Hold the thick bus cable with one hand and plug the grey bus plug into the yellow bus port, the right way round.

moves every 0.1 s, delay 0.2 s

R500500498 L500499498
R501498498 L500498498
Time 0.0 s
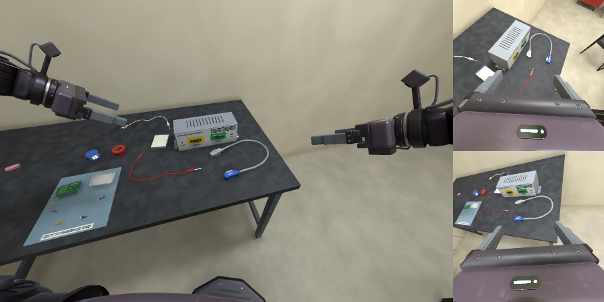C545 R563565329447562558583523551110e631551226 L423561348563566541560493421110e371539247

R501494499e500496502 L500494498e500493500
R500488499e500489502 L500488498e500487500
R500483499e500484502 L500483498e500482501
R501479498e500482502 L500479498e500478500
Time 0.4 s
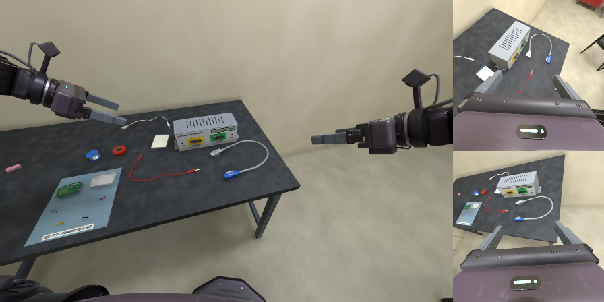C545 R563565329447562558583523551110e631551226 L423561348563566541560492421110e371539246

R501475498e500484506 L500475499e501473499
R500474498e500487508 L501474499e502472499
R500480499e500487505 L501480498e501479500
R501485499e500487503 L500484498e500483500
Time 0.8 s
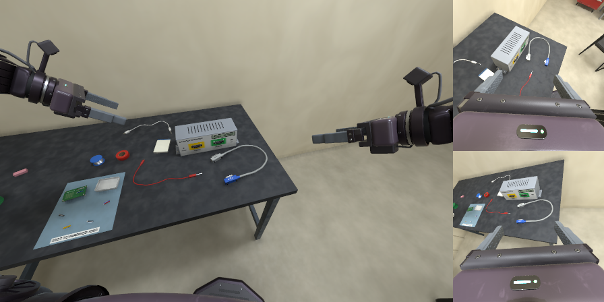C545 R563563329447562558583523551110e632552228 L423559348562566541560492421110e371537246

R500484499e500486502 L500483498e500482500
R500483498e500484502 L500482498e500481500
R500482498e500482501 L500482498e500481501
R500481498e500482502 L500481498e500480501
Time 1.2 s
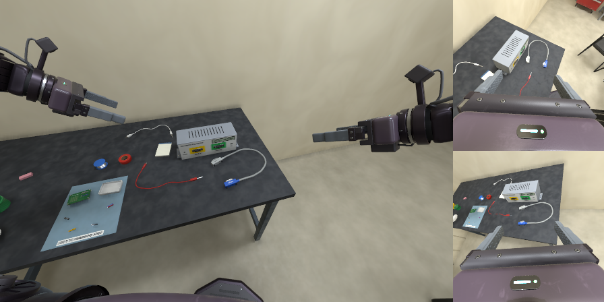C545 R563563329447562558583523551110e632552228 L423559348563566541560492421110e371537246

R501479499e500482503 L500479498e500478500
R501479499e500481502 L500479498e500477500
R500477498e500480503 L500478498e501476500
R500480498e500481502 L500480498e500478500
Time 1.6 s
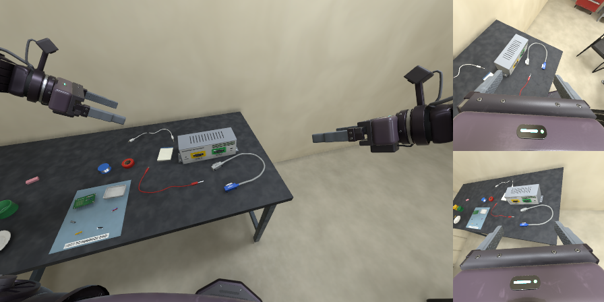C545 R563564329447562558583523551110e632552228 L423559348563566541560492421110e371538246

R501480498e500481501 L500479498e500478501
R501478498e500480502 L501478499e501476501
R500478499e500481502 L501479499e501477500
R500482499e500484502 L500482498e500481500
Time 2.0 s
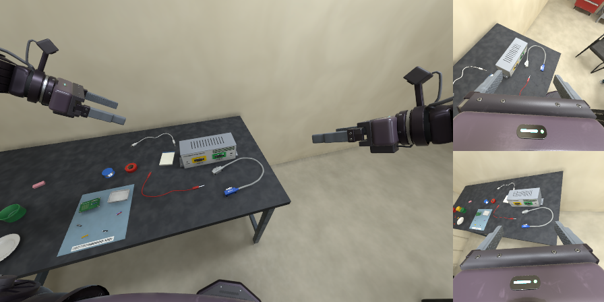C545 R563563329447562558583523551110e632552228 L423559348563566541560492421110e371537246

R501483498e500486502 L500482498e500482500
R501484498e500485502 L500482498e500482500
R500486498e500483499 L500486498e500484501
R500491498e500482496 L500491498e499490501
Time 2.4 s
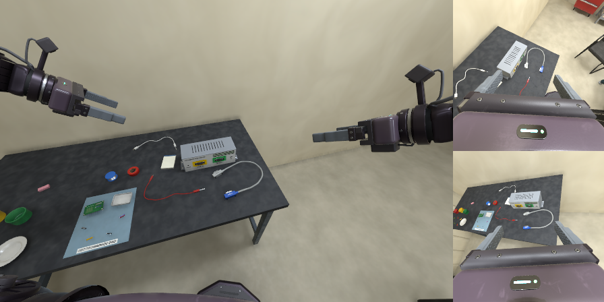C545 R563563329447562558583523551110e631552228 L423559348563566541560492421110e371537246

hold
hold
R501499499
hold
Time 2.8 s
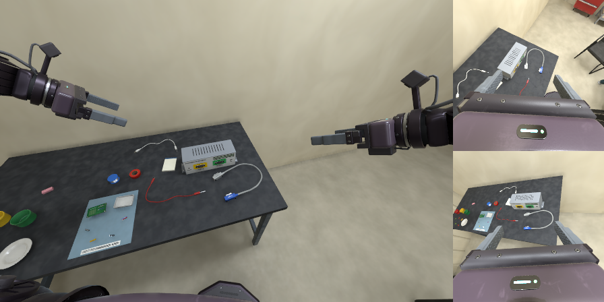C545 R563565329447562558583523551110e632551226 L423561348563566541560492421110e371539247

hold
B501500501
B504497510
B510492526
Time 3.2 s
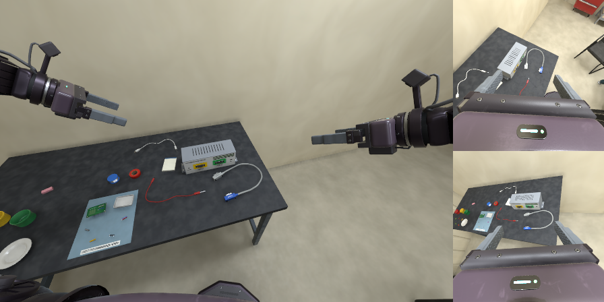C545 R563565329447562558583523551110e631551226 L423561348563566541560492421110e371539247

B516487543
B522483554
B525481561
B526480564
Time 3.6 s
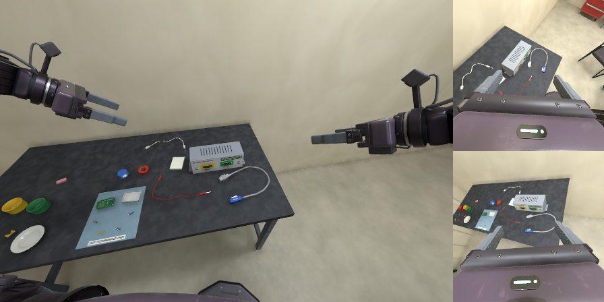C545 R564565329447562558583523551110e632551228 L423561348563566541560492421110e372538248

B525481562
B522484555
B516488543
B510492528
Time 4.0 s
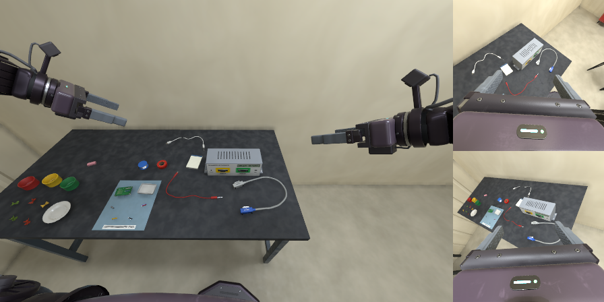C545 R563565329447562558583523551110e631551225 L423561348562566541560492421110e370539246

B504497512
hold
hold
hold
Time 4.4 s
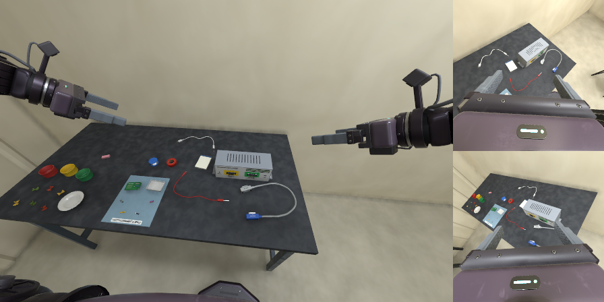C545 R563565328447562558583523551110e631550225 L423561347563566541560492421110e371539246

hold
hold
hold
hold
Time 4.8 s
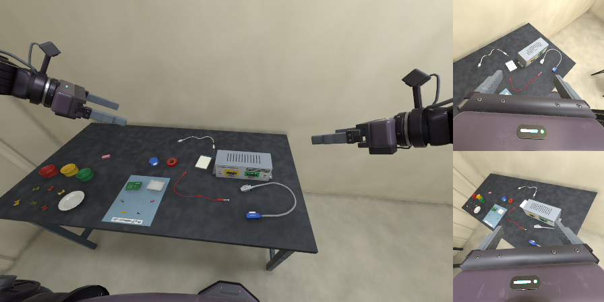C545 R563565329447562558583523551110e631551226 L423561348563566541560492421110e371539247

hold
R502501501498503503460 L503503501498494496472
R505504505495507507460 L506508506495487492500
R506507509493510510460 L510513510492482489500e499545516
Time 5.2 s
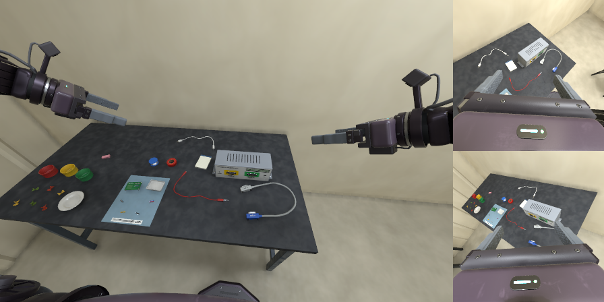C545 R564565329447561559584525549110e631551227 L423561348563565543563490423110e370542247

R507508510492512512500 L512516511490478486500e503551515
R509511511491514513460 L513519511489476484500e505546510
R510514511490515514460 L514522509488476484500
R511516510490515514468 L516522508488476483500
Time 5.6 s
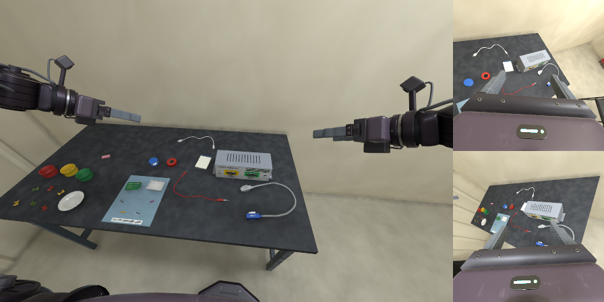C545 R567569334447560560584545529077e632551226 L428569354560560553579465450082e371563253

R511518510489515514500 L518524509488476483500
R511520510489515514500 L519525509488477483500
R511522511489515514500 L520528508487477482500
R510524511488515513500 L521529506487477482500
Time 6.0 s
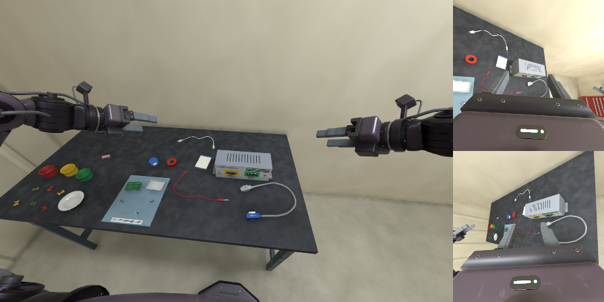C545 R571577340448559562575566500045e631552227 L436580359554556564578438489082e375577255

R510525510488516513500 L522530505487478482500
R510527509488516513500 L523532505487478482500
R510528508488515512500 L524532504486478482500
R510529508487516512500 L526533503486478482500
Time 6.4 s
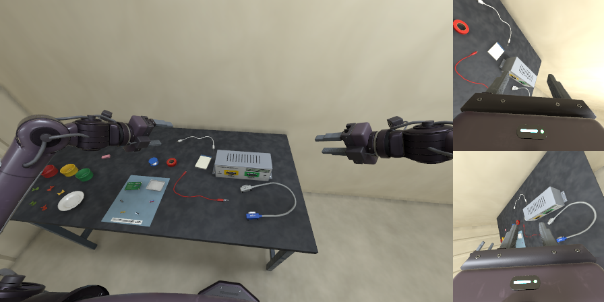C545 R576589345451561563557577470045e631556229 L445594362546555570554421527082e380588256

R510531508487516512500 L528533503486477483500
R509532508487516512500 L529535501486477483500e529531511
R509533507487516511500 L530535500486477483500
R508533506488516511500 L531534499486477483500
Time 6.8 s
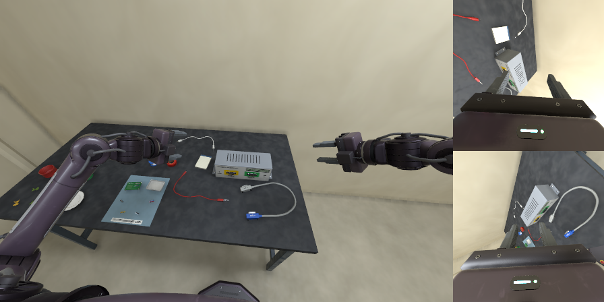C545 R580603349455565561531576443045e630562233 L458609364537559572516420558082e390600260

R508534506487517510500 L532531498487477484500
R507536505487517510500 L534527497487477484500
R506536505487516510500 L535523497486476485500
R506536505487517509500 L536522495486476485500
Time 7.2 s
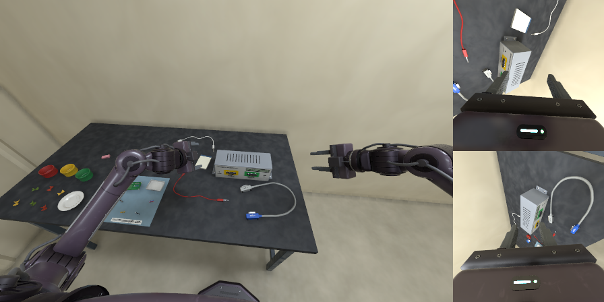C545 R584619353459570559502565424045e628569238 L473623364527566570473436572082e406612263

R506536505486517509500 L537523494487475486500
R505537503486517508500 L537523493488475487500
R504536502487518507500 L538523492488474487500
R503536502487518507500 L537524491489473488500
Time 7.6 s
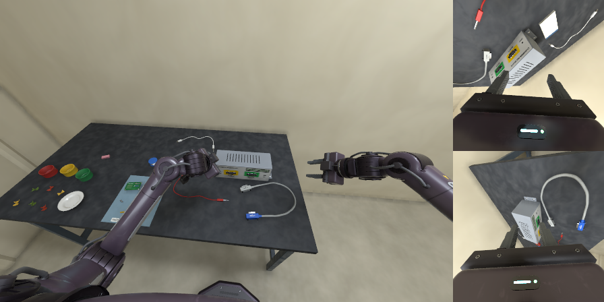C545 R586636355463576553473546415045e624577244 L490634362517575564434461564082e423619266

R502536502487517507500 L537525490490473489500
R501533502488516506500 L536528490492474490500
R501530501488516504500 L534532490493474491500
R500527499489515503500 L530531490494475492500
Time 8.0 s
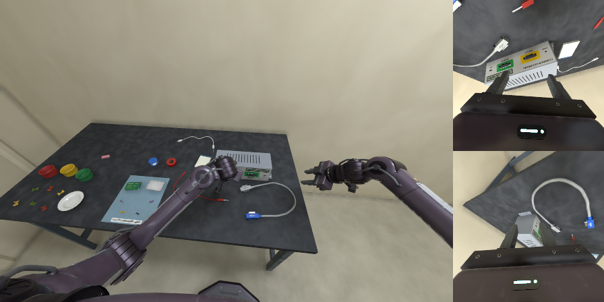C545 R588652356468583546446524419045e619585251 L507646358506583556408483535082e434618273

R499525499490513503500 L528528490496477493500
R499522499491512503500 L524524490497478494500
R499518499492511502500 L520521491498480495500
R499515499494509501500 L517517492500483496500
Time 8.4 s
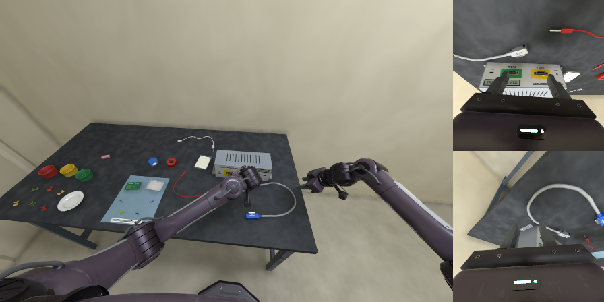C545 R588664357472588539429509430045e614589256 L520659354495587549400494499082e446615278

R499512499495508501500 L514514493500485497500
R498509498496506501500 L510510495500488498500
R498507499497505500500 L506508496500491498500
R498503499498503500500 L503504497
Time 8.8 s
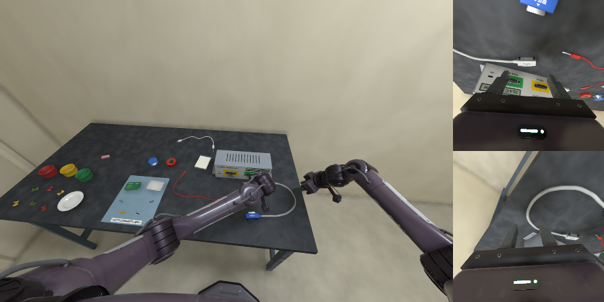C545 R588671356475591534421501439045e610592260 L526666352487587547403499475082e455613280

hold
L499499499501500500500
L498499499
hold
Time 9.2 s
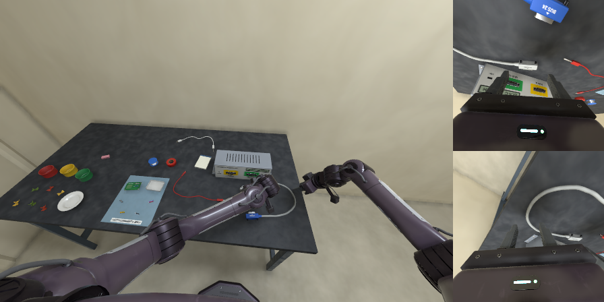C545 R588672357476591533419500441045e609592260 L528668351486587547404500471082e457613280

hold
hold
R499498498 L499498498
L498498498
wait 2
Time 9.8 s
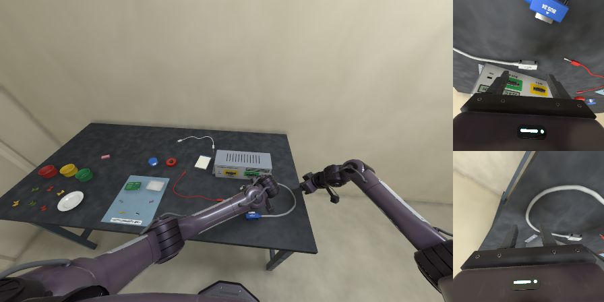C545 R588671356476591533419500441045e610592260 L527667351486587547404500471082e457613280

hold
R497506501500502500500 L498506504
R496513504500505500500 L497513509
R495517505500506500500 L496517512
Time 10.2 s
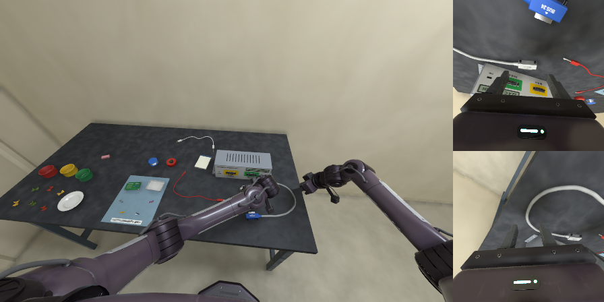C545 R587674357476591534418500443045e609592261 L527670353486587547404500471082e457613280

R496518506500506500500 L495519513500500499500
R495517505500506500500 L496518511
R496514505500505499500 L496516508
R497512504500503499500 L496514507
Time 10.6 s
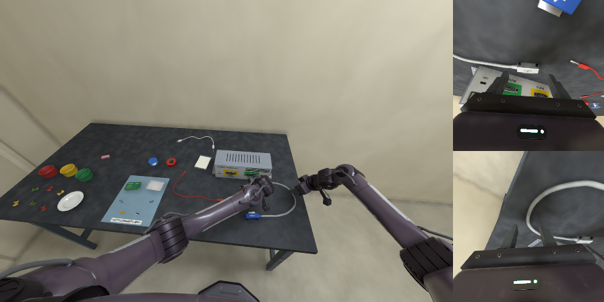C545 R586681360479591535414499449045e605596263 L526677358486587547404500471082e461612280

R496510504 L497513506
R497509503501501500500 L497510505
R497507502 L497508504500500500500
R498505501 L498506503
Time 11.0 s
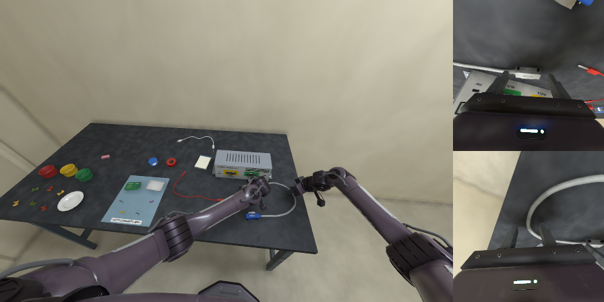C545 R585686362480591536412500452045e601598266 L525684361486587547404500471082e464610280

R498502500 L498504501
R499501499 L498501500
R499499499
hold
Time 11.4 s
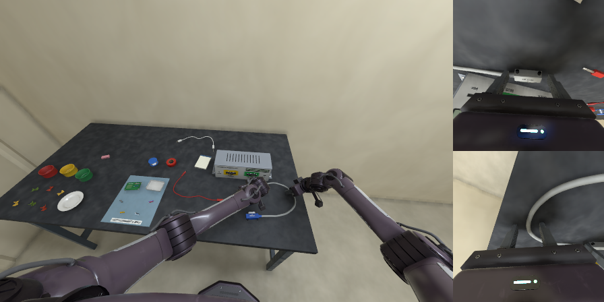C545 R585688363480591536412500452045e600598267 L524686362486587547404500471082e466609281

hold
R499499499500500500460 L499499499500500500460
R499499499500500500460 L499499499500500500460
R498499499500500500460 L499498499500500500460
R498499499500500500460
hold
L498499499500500500460
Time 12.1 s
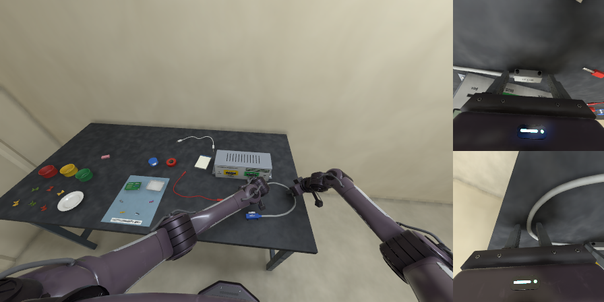C545 R585688363480591536412500452018e599598267 L524686362486587546404500471074e466609281

L498500499500500500490
L498500499500500500490
L498499499500500500490
hold
hold
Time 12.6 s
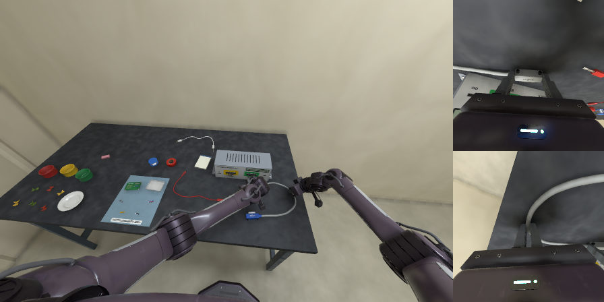C545 R584688363481591536412500453008e599598267 L524686363486587547404500471059e466609281

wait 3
R497493498 L497493499
R493488497e504495500 L494487500
R486485494500503500500 L488483502500505499500
R479485491500507500500 L482482504500511499500
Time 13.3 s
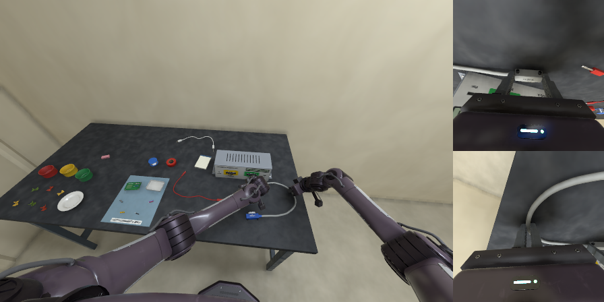C545 R583686362481591536412500453008e601597266 L523683362486587546404500471059e463610281

R475487489500509500500 L477484506500514500500
R474489491500509500500 L475487507501515500500
R475493492500509500500 L477491508500515500500
R477495493500508500500 L480493508500514500500
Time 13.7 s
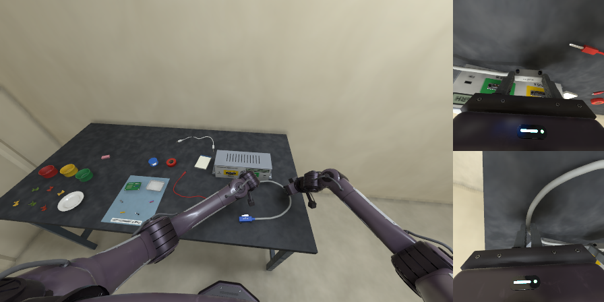C545 R574681359486591538407500464008e603600261 L514677365495587548400500491059e449615279

R480496494500507500500 L484495506500511499500e484501500
R483496495500506500500 L487496505500508499500e489500501
R485497495 L488497506500505500500
R487498496 L490498506
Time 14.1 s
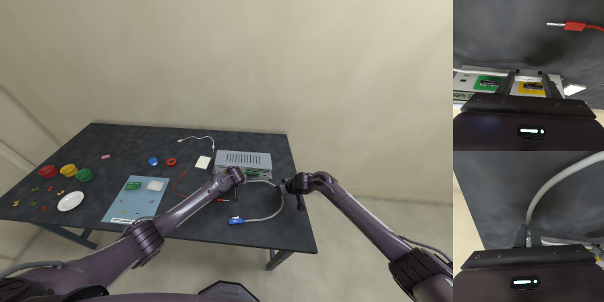C545 R565679356490591539403500475008e602602259 L507675369504587548400500507059e441615278

R490498498 L493498505
R493498500 L496499504
L498499502
R497499500
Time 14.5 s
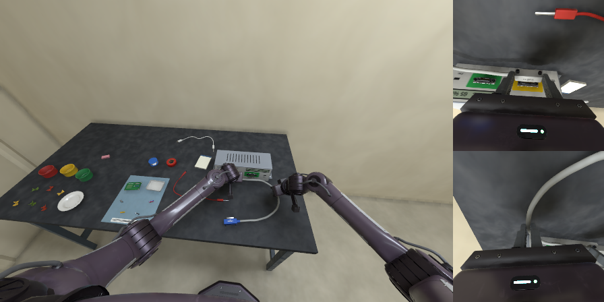C545 R561679355491591540403500476008e601603259 L504675371504588548400500509059e441615279

L500498499
hold
hold
R499499499 L500499500500501499500
L500499501500502499500
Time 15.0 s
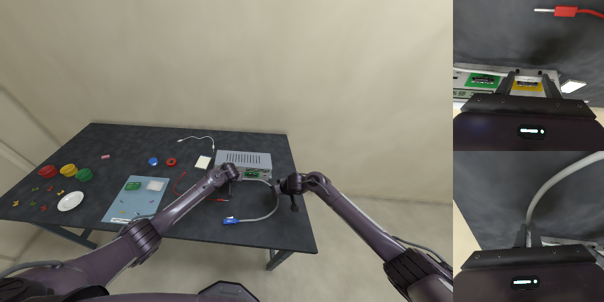C545 R561679356491591539403500476008e600603259 L504674372504588548400500509059e441615279

L500499502
L500499502
L500498501
L500498501
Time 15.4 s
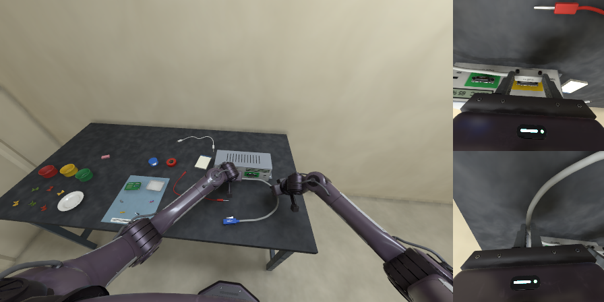C545 R561679356490591540403500476008e600603259 L504674373505588548400500510059e441615279

L500499502
L500499502
L500498502
L500499503
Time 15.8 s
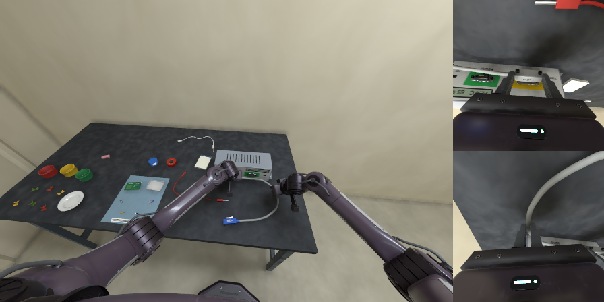C545 R561679356490591540403500476008e600603259 L504674374505588548400500510059e442614280

L500499504
L500499504
L500499506502500499500
L501499507
